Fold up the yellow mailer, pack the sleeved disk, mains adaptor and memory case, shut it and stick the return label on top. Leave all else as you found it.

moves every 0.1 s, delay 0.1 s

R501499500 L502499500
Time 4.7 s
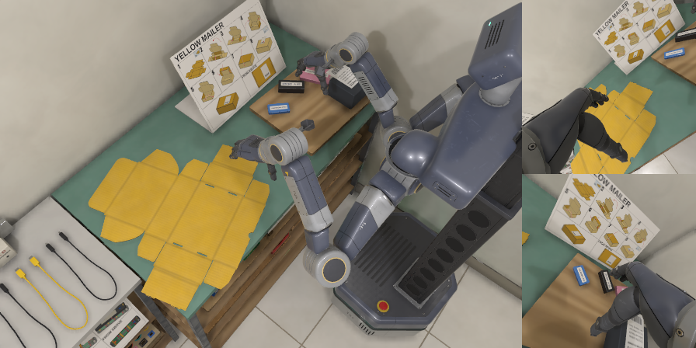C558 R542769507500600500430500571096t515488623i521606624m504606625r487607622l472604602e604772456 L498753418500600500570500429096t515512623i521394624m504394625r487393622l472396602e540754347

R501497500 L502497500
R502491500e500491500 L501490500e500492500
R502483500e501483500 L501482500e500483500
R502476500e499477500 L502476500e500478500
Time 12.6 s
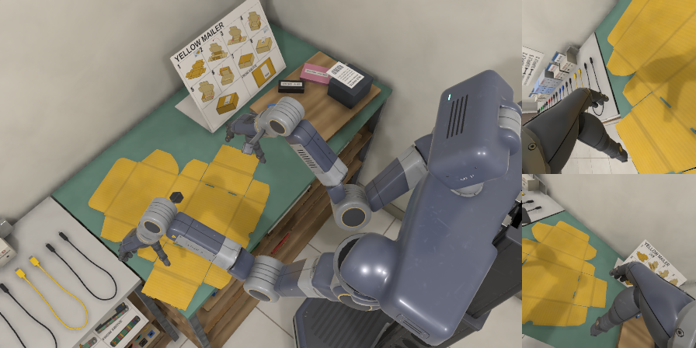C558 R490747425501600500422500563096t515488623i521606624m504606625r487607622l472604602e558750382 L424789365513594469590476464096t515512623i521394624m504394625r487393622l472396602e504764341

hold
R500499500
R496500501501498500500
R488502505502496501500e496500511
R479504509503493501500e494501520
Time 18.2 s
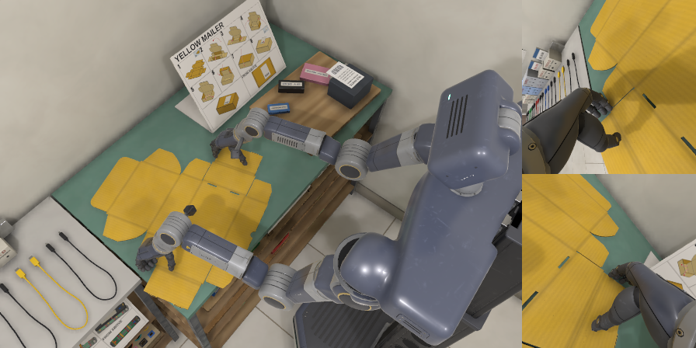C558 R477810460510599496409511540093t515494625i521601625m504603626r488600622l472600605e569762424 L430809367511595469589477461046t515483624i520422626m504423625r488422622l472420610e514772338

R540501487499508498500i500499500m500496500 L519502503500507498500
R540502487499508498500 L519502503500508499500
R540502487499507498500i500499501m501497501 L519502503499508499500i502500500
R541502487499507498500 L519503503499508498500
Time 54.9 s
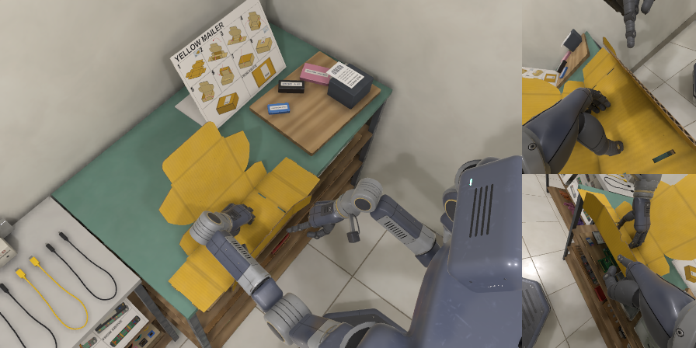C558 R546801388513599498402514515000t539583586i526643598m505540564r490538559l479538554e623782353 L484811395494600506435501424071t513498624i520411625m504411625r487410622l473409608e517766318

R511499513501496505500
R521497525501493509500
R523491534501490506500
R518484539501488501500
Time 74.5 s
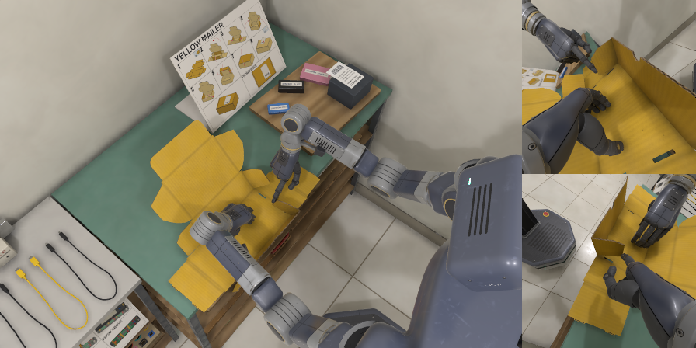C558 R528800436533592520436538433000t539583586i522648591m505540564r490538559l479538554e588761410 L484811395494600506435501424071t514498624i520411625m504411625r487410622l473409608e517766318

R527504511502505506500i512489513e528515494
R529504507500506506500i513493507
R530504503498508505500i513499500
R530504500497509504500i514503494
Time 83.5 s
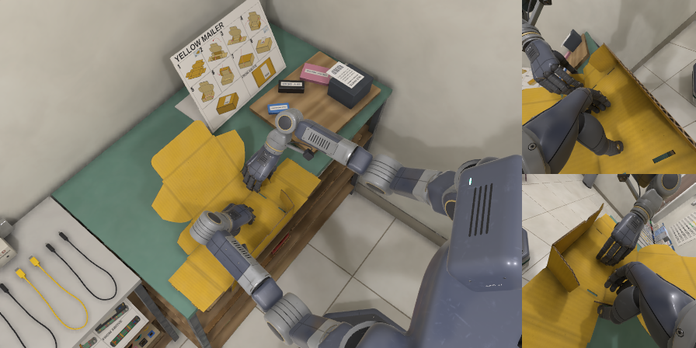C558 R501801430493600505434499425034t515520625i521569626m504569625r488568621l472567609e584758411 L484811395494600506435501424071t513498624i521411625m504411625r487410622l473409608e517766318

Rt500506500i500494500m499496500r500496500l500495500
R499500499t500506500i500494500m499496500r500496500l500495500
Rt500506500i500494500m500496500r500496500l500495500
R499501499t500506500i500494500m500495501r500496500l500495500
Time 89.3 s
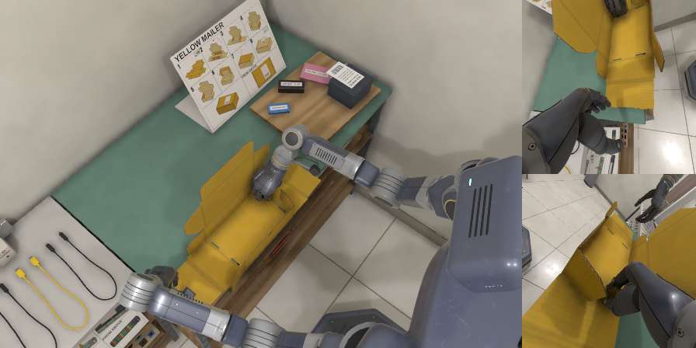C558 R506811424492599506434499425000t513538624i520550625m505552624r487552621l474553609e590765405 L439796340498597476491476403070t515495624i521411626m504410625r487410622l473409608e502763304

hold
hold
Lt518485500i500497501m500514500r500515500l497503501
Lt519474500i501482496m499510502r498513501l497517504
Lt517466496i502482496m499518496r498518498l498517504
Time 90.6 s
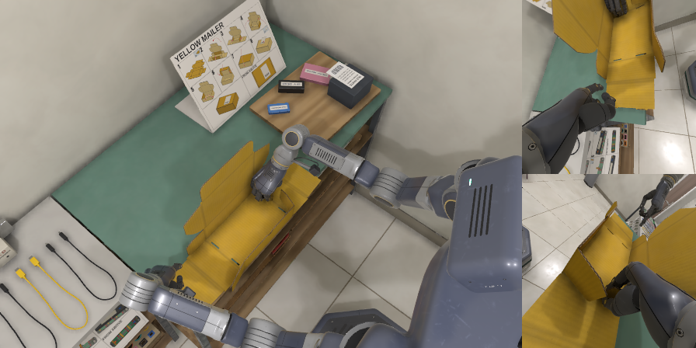C558 R506811424492599506434499425000t513538624i520550625m505552624r487552621l474553609e590765405 L439796340498597476491476403000t538417586i526365606m505457607r489458607l476453608e502763304

Lt504499498m500509488r501510488l507509494
L499501502499500500500t504499497m500508487r501509488l507507495
L494509513498500500500t504499497m500507487r501508487l507506495
L490517525497500500500t503501499i500499500m500504489r501507487l507504495
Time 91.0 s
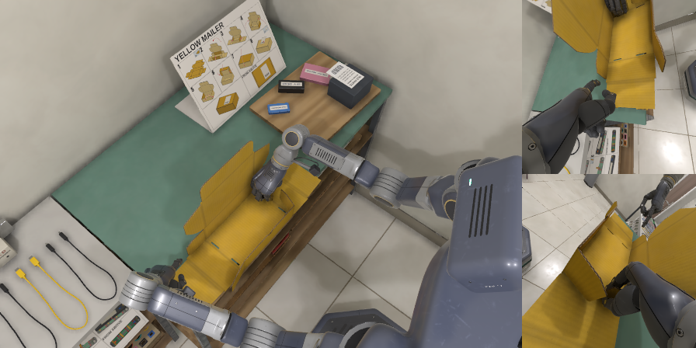C558 R506811424492599506434499425000t513537624i520550625m505552624r487552621l474553609e590765405 L439796341498597475491475403000t543414583i527357597m505469591r491471591l476464602e502763304

L494518529496500501500t497502502m500501491r501504489l505501497
L501514528496500501500m500499494r500501492l504501497
L509510524496500501500m500498494r500499494l504501496
L515506519495500501500t497500502m500498495r500499495l504501496
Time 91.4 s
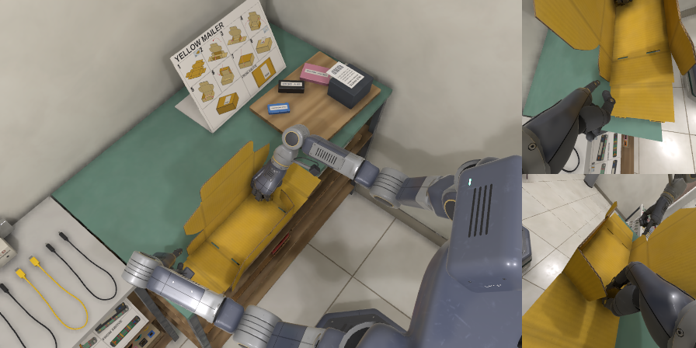C558 R506811424492599506434499425000t513538624i520550625m505552624r487552621l474553609e590765405 L437803353498595470491469405000t542416584i527356597m505471579r492475578l482467598e499758309

L519503507495500501500m500498495r500498495l503501496
L520501496496500501500m500497495r500498495l504501496
L524500490496499500500m500497496r499498496l503501496
L528499488495497500500i501499497m500497496r499497496l503501495
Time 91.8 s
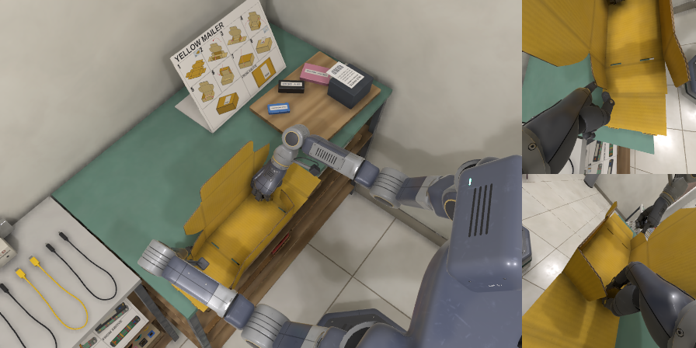C558 R506811424492599506434499425000t513537624i520550625m505552624r487552621l474553609e590765405 L445804354496593463492463407000t539416586i526356597m505467572r492473570l483469593e504762310

L533499491496494500500i503497495m500497496r499497496l503501495
L536499497497491499500i503497495m500497496r500497496l503501495
L537500506498489499500i504499498m500496496r500497496l503501495
L536501514499488499500i503502503m500496497r499497497l503501495
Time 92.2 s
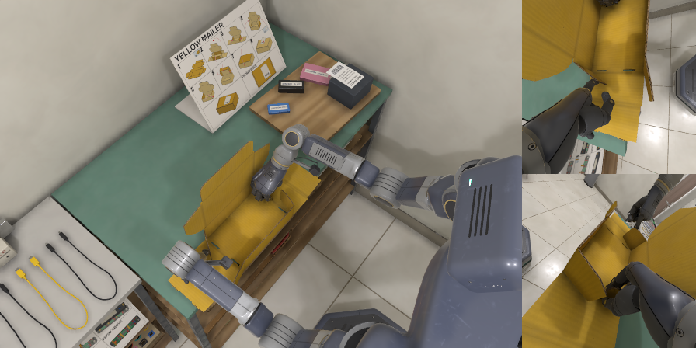C558 R506811424492599506434499425000t513537624i520550625m505552624r487552621l474553609e590765405 L460804351501591459502459409000t539416586i527354593m505463567r491469564l484470588e513770307

L532501520499488500500i503505507m500497498r499496497l503501495
L528502525499488500500i503505507r499496497l502501495
L522502529500490499500i503505506r500496498l502501495
L514501529500492499500i502501501r500498499l501501495
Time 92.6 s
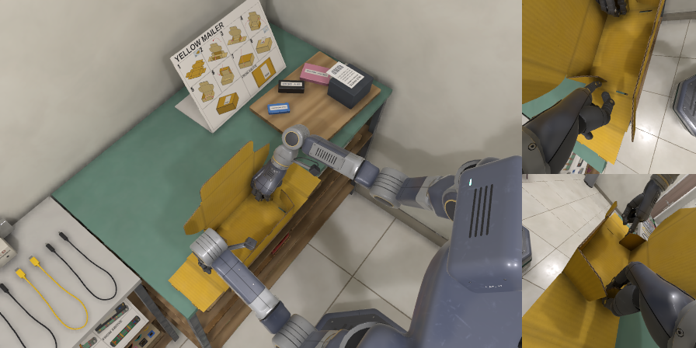C558 R506811424492599506434499425000t513537624i520550625m505552624r487552621l474553609e590765406 L474804360509591458520458412000t539416586i528360601m505460564r490464559l485472583e521773307

L505500525i499496496l501501495
L499500520500499500500i497491490l500501495
L498501511i495493491l500501495
L499500502i494495493l500500495
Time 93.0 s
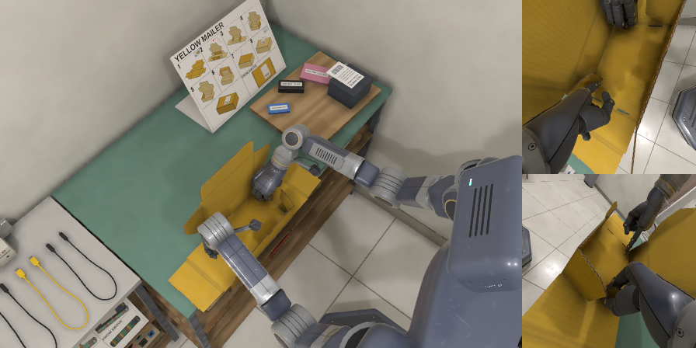C558 R506811424492600506434499425000t513538624i520550625m505552624r487552621l474553609e590765405 L476804369512590459524457413000t539416586i527356597m505460564r490462558l484473578e521771312

L500499489i496495493l501500495
L499498479501502500500i500495493l501499496
L497498477501504500500i505495493l501499496
L494498481500505500500i509496493l501499496
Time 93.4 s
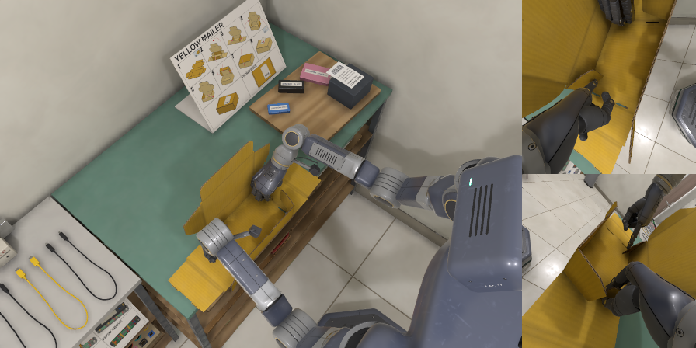C558 R506811424492600506434499425000t513538624i520550625m505552624r487552621l474553609e590765405 L475804364511591459522458412000t539416586i523352591m505460564r490462558l483473572e522772310

L492499485500505500500i510498496l500499496
L492499488500505500500i508500499l500499496
L491500489500505500500i503501502l500498496
L491500491501505500500i496504506l500498496
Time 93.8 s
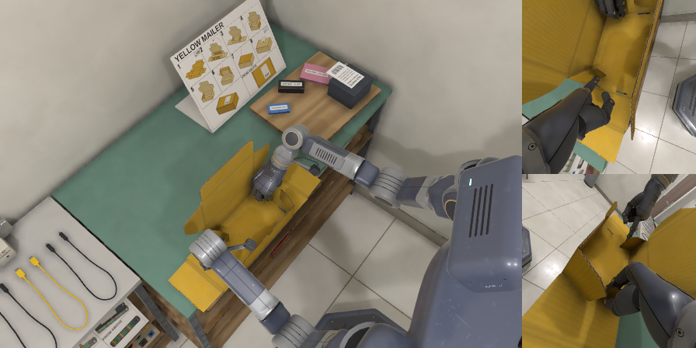C558 R506811424492600506434499425000t513538624i520550625m505552624r487552621l474553609e590765406 L472803357507591459516458410000t539416586i534350588m505460564r490462559l482471567e521774307

L489500490502505500500i493505507l500498496
L486499489502507500500i494505507l500498496
L482498487504509501500i497503504l500498496
L480495485507511501500l500498496
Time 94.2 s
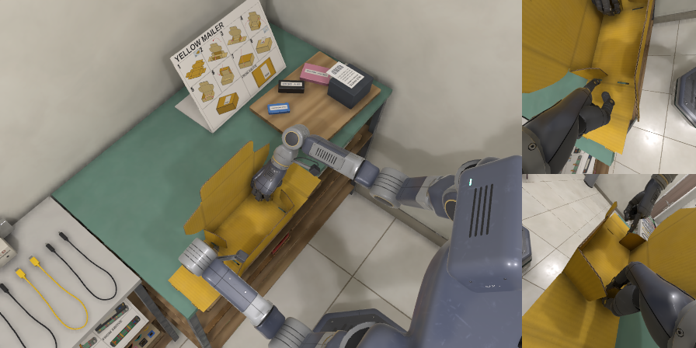C558 R506811424492600506434499425000t513538624i520550625m505552624r487552621l474553609e590765406 L466803352503592461507461408000t539416586i528356596m505460564r490462559l481469562e519773305

L479487479510513500500l500498497
L481479473513514499500l500497497
L489476468513516498500l500497497
L498479465512516498500l499497497
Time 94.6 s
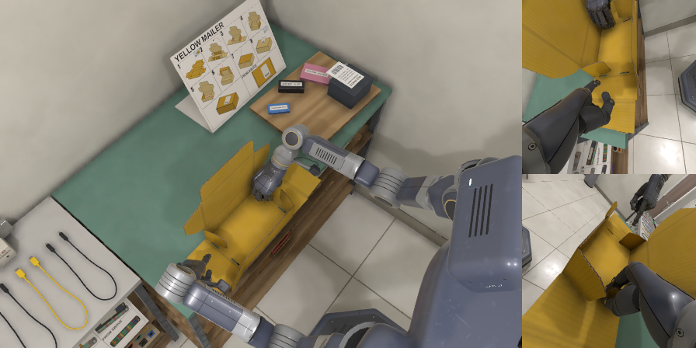C558 R506811424492600506434499425000t513538624i520550625m505552624r487552621l474553609e590765406 L458796343497597478488478403000t539416586i527357597m505460564r490462559l480466558e515772302

L506487468508514498500l499497497
L512496474503511499500
L514499477501510499500e502505479
L516503478499511500500e501506464
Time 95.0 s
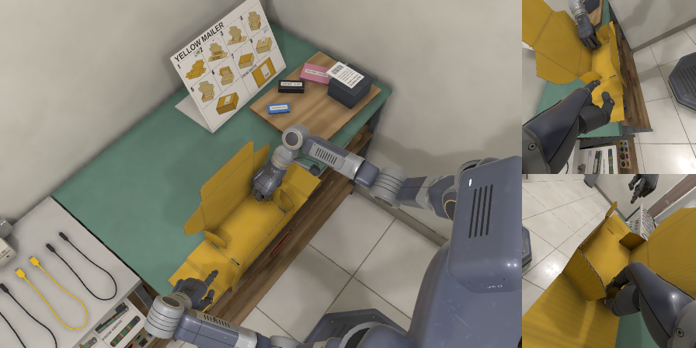C558 R506811424492600506434499425000t513538624i520550625m505552624r487552621l474553609e590765406 L460792330495599489468488406000t539416586i527357597m505460564r490462559l479462555e514773297

L521511479496512501500e506507462
L522518487493511502500e511507471
L518522501491509504500e511505486
L513524513490508505500e509504498
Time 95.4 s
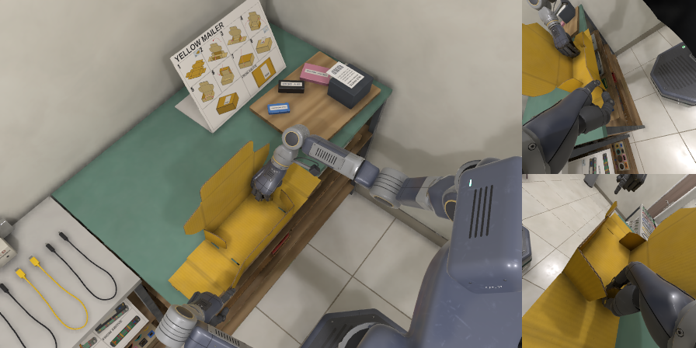C558 R506811424492599506434499425000t513537624i520550625m505552624r487552621l474553609e590765406 L468797322490598483453480414000t539416586i527357597m505460564r490462559l479462555e517776282

L508524521489508506500
L504519519492506505500
L502509510
L501502503
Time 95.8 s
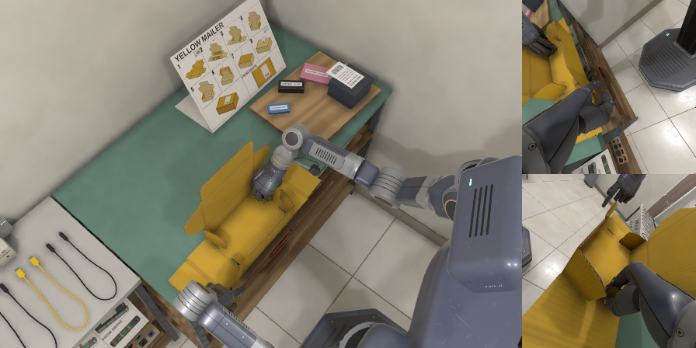C558 R506811424492600506434499425000t513538624i520550625m505552624r487552621l474553609e590765406 L471806329481594472447466422000t539416586i527357597m505460564r490462559l479462555e519777283

L500500501500500500500
hold
hold
L493500506499500501500
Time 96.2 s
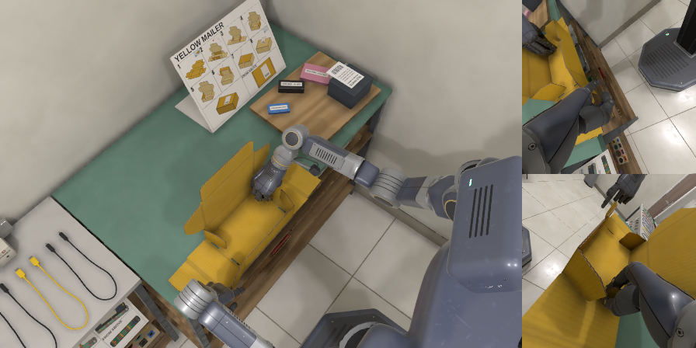C558 R506811424492600506434499425000t513538624i520550625m505552624r487552621l474553609e590765406 L471806329481594472447466422000t539416586i527357597m505460564r490462559l479462555e519777283

L485500512
L481500515498500501500
L481499516
L482499519499501501500i499500500
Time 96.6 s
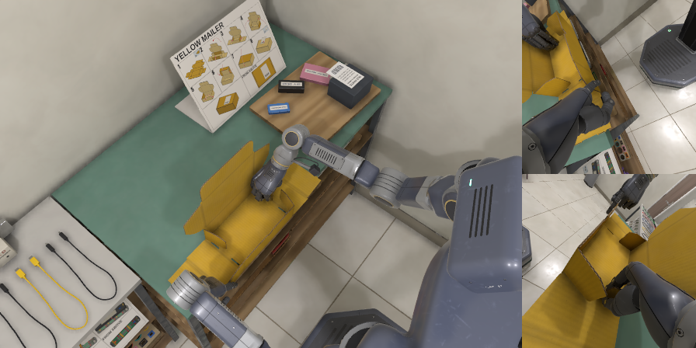C558 R506811424492600506434499425000t513538624i520550625m505552624r487552621l474553609e590765406 L465806334480593470447463423000t539416586i527357597m505460564r490462559l479462555e513775285

L482499523499502501500
L485498528498503502500i498500500
L489498532497504502500i496499499
L498499533495503498500i495499499
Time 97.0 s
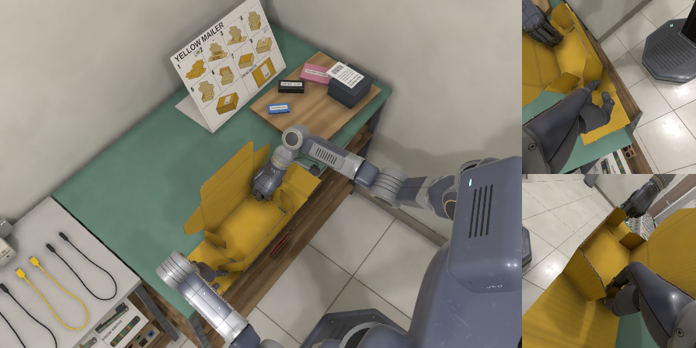C558 R506811424492600506434499425000t513538624i520550625m505552624r487552621l474553609e590765406 L458805345477592468445460426000t539416586i528357597m505460564r490462559l479462555e504768292

L507499533493501495500i495498498
L517500529492498492500i497498498
L523501524491496490500i501498497
L524501516492496491500i505497495
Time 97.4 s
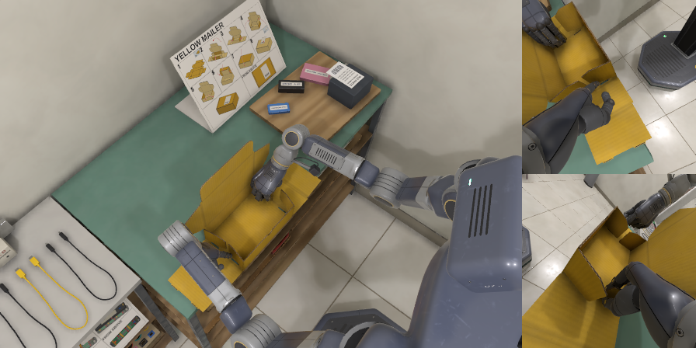C558 R506811424492600506434499425000t513538624i520550625m505552624r487552621l474553609e590765405 L462805357486589457441458431000t539416586i523356597m505460564r490462559l479462555e498760304

L523501510494497493500i509496494
L520501504497498496500i510496494
L515500501i508496493
L501497499501500501500i503496493
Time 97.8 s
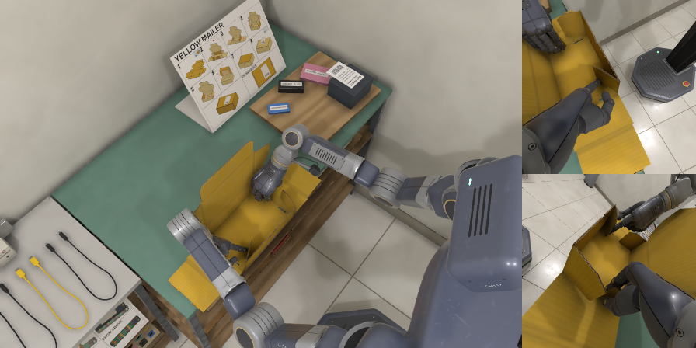C558 R506811424492600506434499425000t513538624i520550625m505552624r487552621l474553609e590765405 L472805361495587450440457432000t539416586i532354593m505460564r490462559l479462555e499758310

L487495498503501502500i497495493
L482495496504501504500i490495493
L484496495503501504500i487495492
L488497495503502504500i488499497
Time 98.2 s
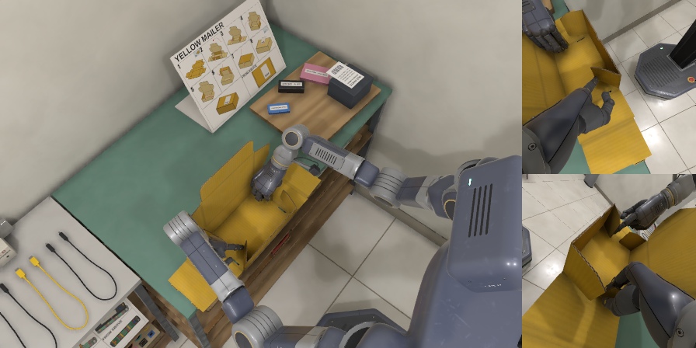C558 R506811424492600506434499425000t513538624i520550625m505552624r487552621l474553609e590765406 L467804360491588454441458431000t539416586i526349587m505460564r490462559l479462555e499759308

L491498495503501503500i497503505
L494500495502501502500i505507510
L495500496502501502500i508507510
L496500496502500502500
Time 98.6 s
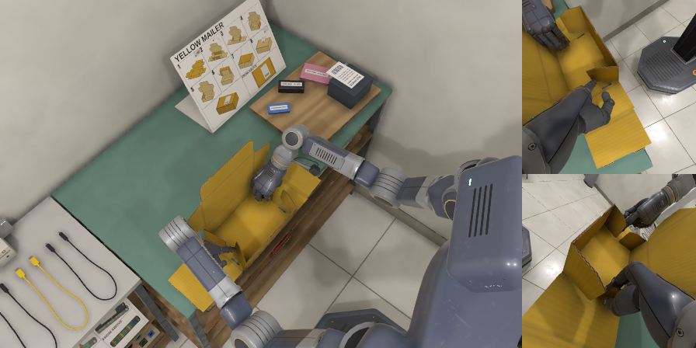C558 R506811424492600506434499425000t513538624i520550625m505552624r487552621l474553609e590765405 L463803357486590458442458430000t539416586i522353593m505460564r490462559l479462555e498759306

L496500496502500502500
L496500496i501501501
L497500496501500501500
L497500496502500502500
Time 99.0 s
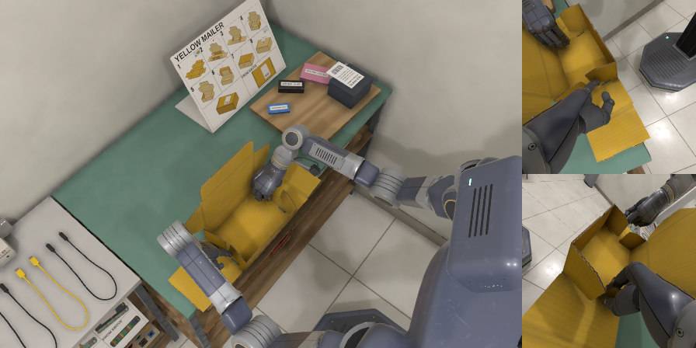C558 R506811424492600506434499425000t513538624i520550625m505552624r487552621l474553609e590765406 L461803356484590460443459429000t539416586i526357597m505460564r490462559l479462555e499761303

L496499496502500502500
L495499493503500502500
L495500490505500502500
L494501485507499502500
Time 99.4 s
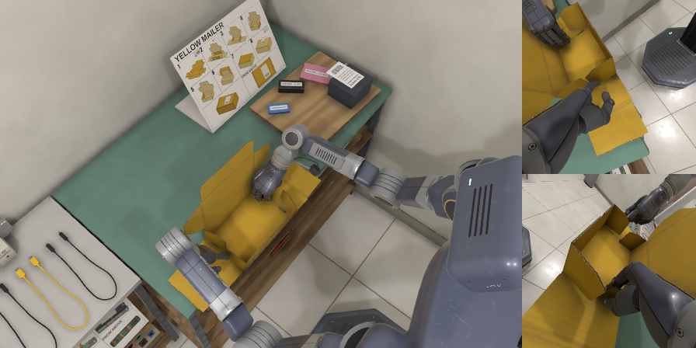C558 R506811424492600506434499425000t513538624i520550625m505552624r487552621l474553609e590765406 L459803353481592464444460427000t539416586i526357597m505460564r490462559l479462555e499762301

L493501484508498501500
L495501489505499501500
hold
hold
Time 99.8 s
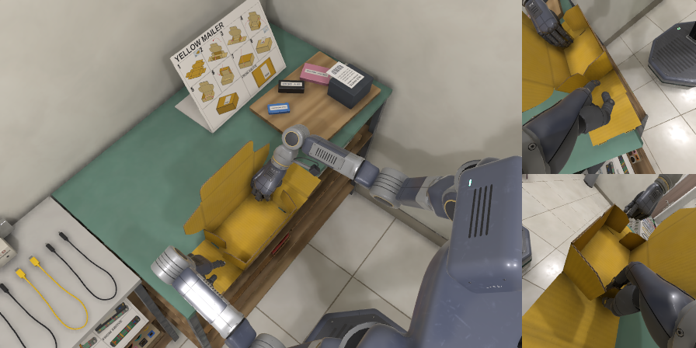C558 R506811424492600506434499425000t513537624i520550625m505552624r487552621l474553609e590765406 L457803348480594472446466423000t539416586i526357597m505460564r490462559l479462555e502766295

hold
L503486514506501497500t495536531i496537525m500496536r499498535l501502526
L507473526512502494500t480565538i495559529m499464561r497460562l497479550
L509470531513503494500t478560530i496553521m499460552r495457555l492459549
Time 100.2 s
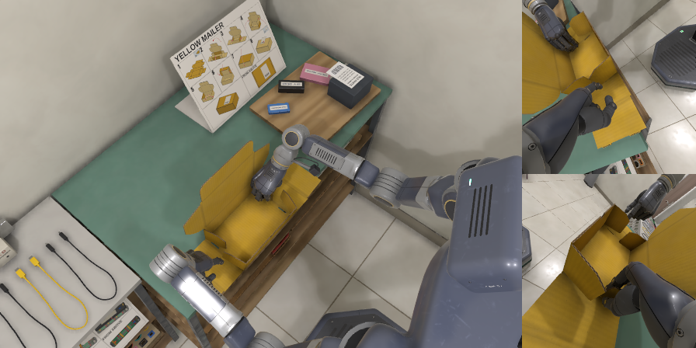C558 R506811424492600506434499425000t513538624i520550625m505552624r487552621l474553609e590765406 L457799352483596479444472422000t538433605i524377614m506462586r490466580l480467570e502766295

L511474532513502494500t485538510i498531505m499466523r498462524l492456526
L514480533512502495500t491516501m500487504r500486504l498474505
L518488534510501496500t495507500l500490500
L522495536508501497500l501496500
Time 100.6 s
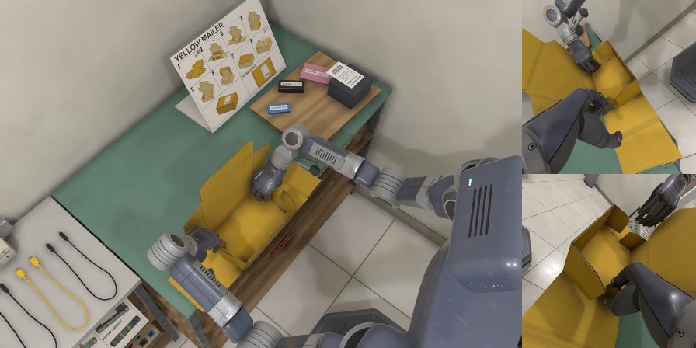C558 R506811424492600506434499425000t513538624i520550625m505552624r487552621l474553609e590765406 L463789367490599497440492420048t517484624i521420625m504422625r487421621l472421609e500763301

L522499535507501498500r500499500
L514500522505500498500
L505500507
hold
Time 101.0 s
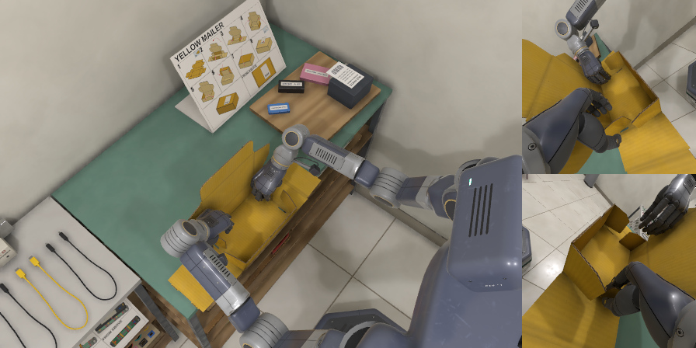C558 R506811424492600506434499425000t513538624i520550625m505552624r487552621l474553609e590765406 L471788379493600506440500420050t515486624i521421625m504421625r487420622l472418609e503764305

L500501500
L500503500t500496500i500504500m500504500r500504500l500504500
L499514501t500495500i500505500m500505500r500505500l500505500
L498525502t500495500i500505500m500505500r500505500l500505500
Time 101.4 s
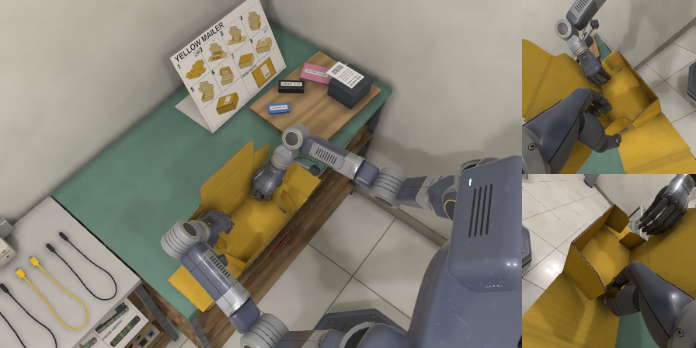C558 R506811424492600506434499425000t513538624i520550625m505552624r487552621l474553609e590765406 L471789379494600506440501420047t515484624i521423625m504423625r487422622l472420609e503764305

L498530502t500496500i500505500m500505500r500505500l500505500
L498530502t500496500i500505500m500505500r500505500l500505500
L498528502i500505500m500505500r500505500l500505500
L499524501t500497500i500505500m500505500r500505500l500505500
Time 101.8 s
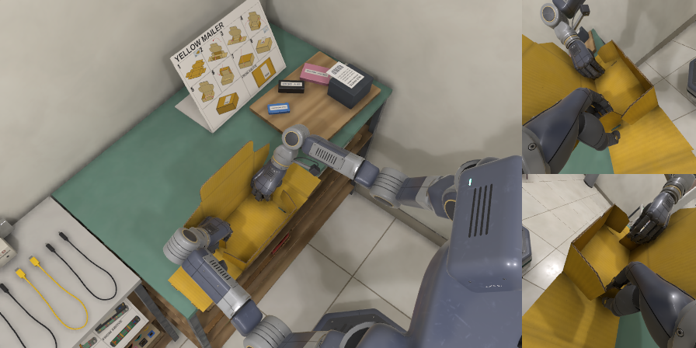C558 R506811424492600506434499425000t513538624i520550625m505552624r487552621l474553609e590765406 L470802379494600506439501420035t515479624i521429625m504429625r487429622l472427609e505766304

L499520500t500497500i500505500m500505500r500505500l500505500
L499517500t500496500i500505500m500505500r500506500l500505500
L500511500t500496500i500505500m500505500r500505500l500505500
Lt500496500i501500500m500505500r500506500l500505500
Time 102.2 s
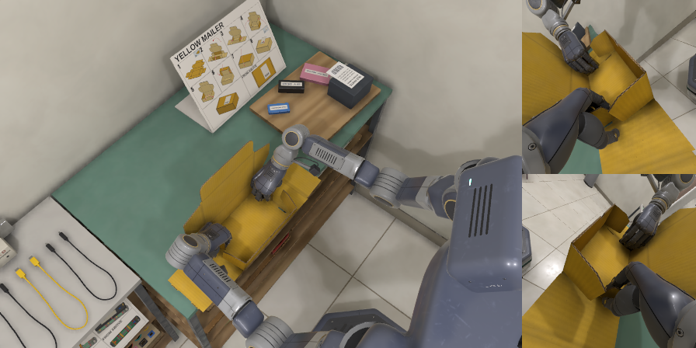C558 R506811424492600506434499425000t513538624i520550625m505552624r487552621l474553609e590765406 L469810379494600506439501420025t515475624i521435625m504435625r487435622l472433609e506767304

Lt500496500i500499500m500505500r500506500l500505500
Lt500496500m500500499r500506500l500505500
Lt500496500m500499499r500501500l501506500
Lt500496500r500500499l501506500
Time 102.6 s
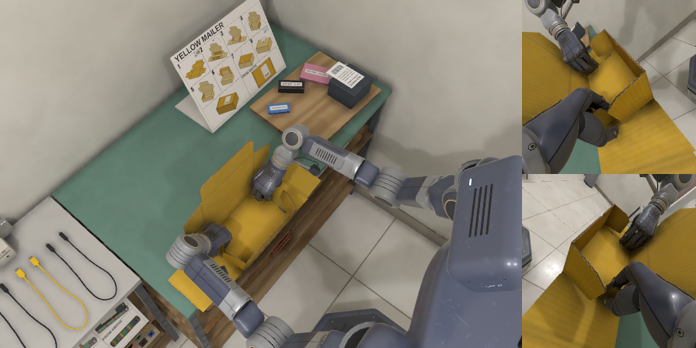C558 R506811424492600506434499425000t513538624i520550625m505552624r487552621l474553609e590765406 L470811380494600506439501420019t515471624i521435625m504438625r487440623l472440609e506767304

Lt500496500l500506500
Lt500496500l500500499
Lt500496500
Lt500496500
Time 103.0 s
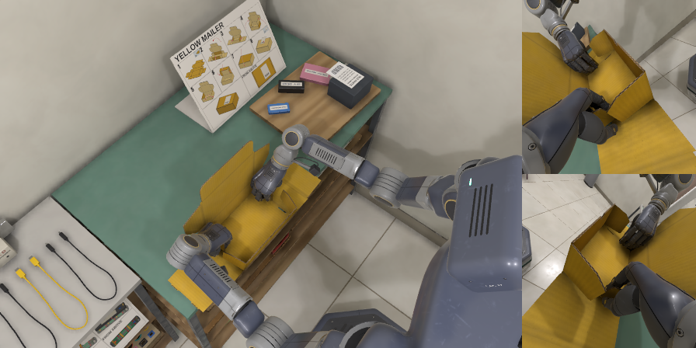C558 R506811424492600506434499425000t513538624i520550625m505552624r487552621l474553609e590765406 L470811379493600506439501421015t515466624i521435625m504437625r487440622l472442609e506767304

Lt500496500
Lt500496500
Lt500496500
Lt500496500l501500500
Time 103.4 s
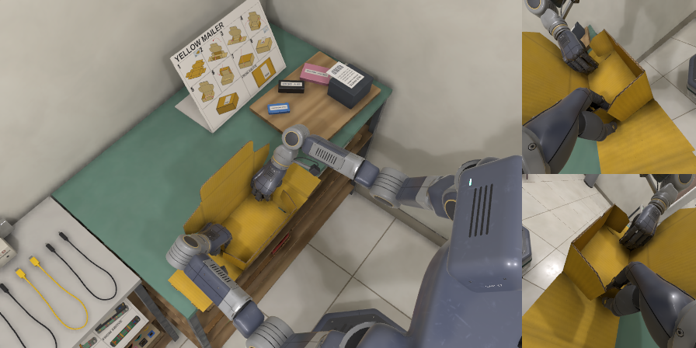C558 R506811424492600506434499425000t513538624i520550625m505552624r487552621l474553609e590765406 L470811379494600506439501420010t515461624i521435625m504437625r487439622l472441609e506767304

Lm500499500l501498500
Lt500495498i500504499m500502500l500499500
Lt501491496i500507498m500504499r500502499
Lt501488495i500509498m500505499
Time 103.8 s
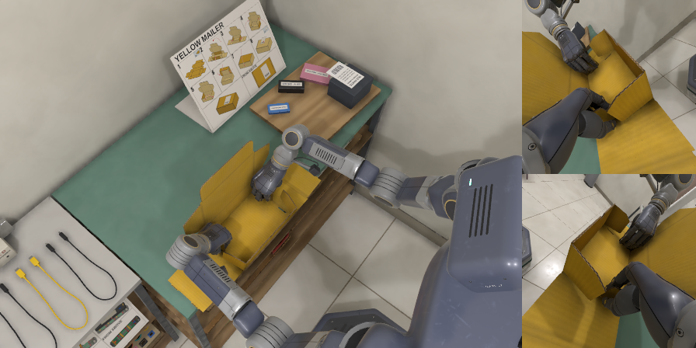C558 R506811424492600506434499425000t513538624i520550625m505552624r487552621l474553609e590765406 L469811379494600506439501420004t516456623i521436625m504437625r487439622l473439609e506767304

hold
Lt500493497
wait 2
Rt502508498i500496499m500499500r500499500l499500500 L500503500
R501510499t501500500i500501500m500499500r500499500l499500500 L500505500
Rt500498500i500502500m500502500r500502500l500502500 L499508500r501501500
R500508499t500497500i500504501m500503500r500503500 L499510499
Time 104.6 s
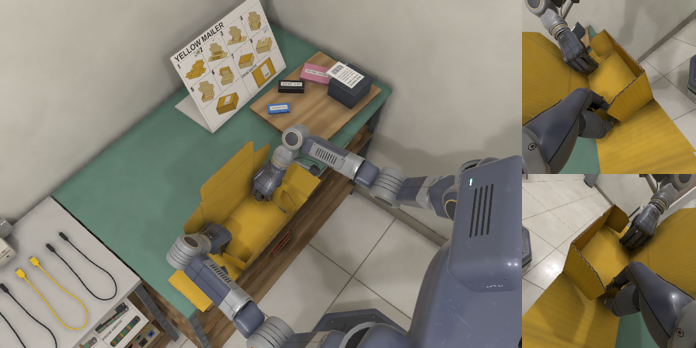C558 R506811424492600506434499425000t512537624i520550625m505552624r487552621l474553609e590765406 L470811380494600506440501420000t516453622i521439624m504440625r487440621l472440609e506767304

R499507498t500496500i500505501m500505500r500505500l500505500 L499510499
R499505497t501492500i500516501m500508500r500509500l499509500
R498502496t502482501i500527499m500515501r500515500l499515501e501499502
R498501496t503475500i500540496m500523501r500517500l499522501
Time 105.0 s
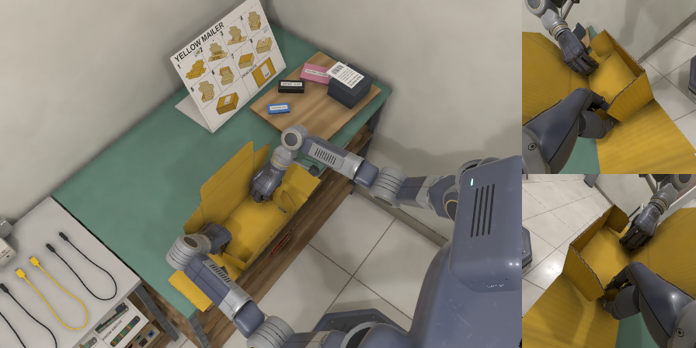C558 R505811423493600506434499425010t513530624i520551625m504559624r487560621l474561609e589765406 L470811380494600507439502420000t516454622i521440624m504440625r488440621l472440609e506767304

R498498497t502473499i500542494r500520501l498524501
R498496497t502476499i501521498m500516500l500517499
R498494498t501492500i501502503r500512500
R499491499t500503500i501492504
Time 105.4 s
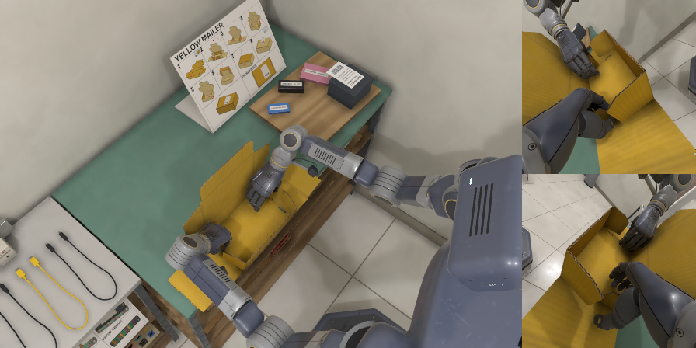C558 R505810422493600505434499425074t515500624i520595621m504583625r487582622l473587610e589765406 L470811380494600507439502420000t516454622i521440624m504440625r488440621l472440609e506767304

R500484499t499507501i500492503
R501476499i500496501l499503499
R502471499l499503499
R503470499t500501500
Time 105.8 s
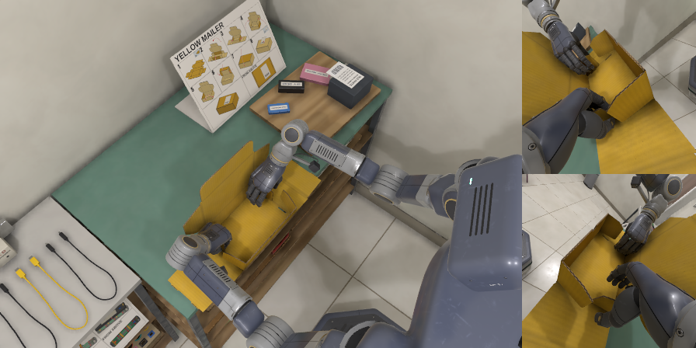C558 R505801422493600505434499425065t515506625i521587625m504586625r487587622l474585610e590764407 L470811380494600507439502420000t516454622i521440624m504440625r488440621l472440609e506767304

R504472499500502500500l499503499
R505475499499506500500l499503499
R509482500498514501500l499505499
R514490500498522502500
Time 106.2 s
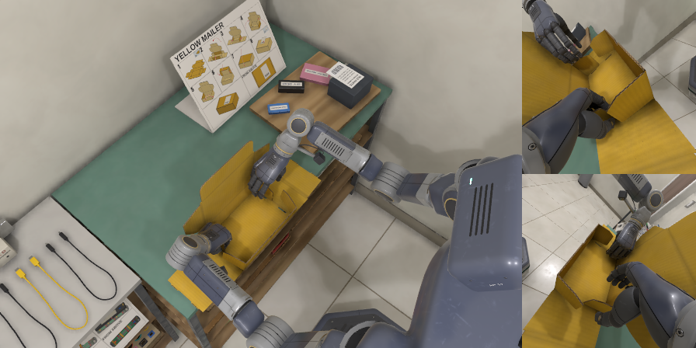C558 R507789421493600505429498430065t515507625i521587625m504586625r487587622l474584611e590763408 L470811380494600507439502420000t516454622i521440624m504440625r488440621l472440609e506767304

R518496500498527502500l499503499
R519498500497530502500l499503499
R519498500497531503500
R519498500497531503500
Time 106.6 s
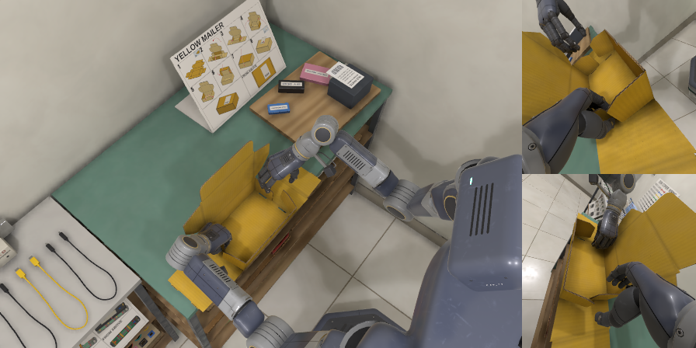C558 R515787422491599505406493465065t515507625i521587625m504586625r487587622l473586610e600772399 L470811380494600507439502420000t516454622i521440624m504440625r488440621l472440609e506767304

R519499500497531503500
R519499500498531502500l499503499
R519499500498531502500
R518500500497530503500
